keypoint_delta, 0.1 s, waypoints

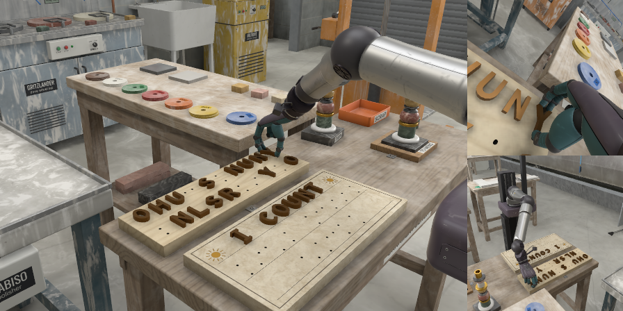R 111 556 1223, 0 100 0, -74 0 67, 41, tips 15 18 124, 24 74 125, 6 74 125, -10 40 64, -21 39 57. Base. Camera 601, 0 43 90, 100 -1 0

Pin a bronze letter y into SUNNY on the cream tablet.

R500480500489500510511500490t501512498i499494499m500494498r500500497l501500498 B500500500
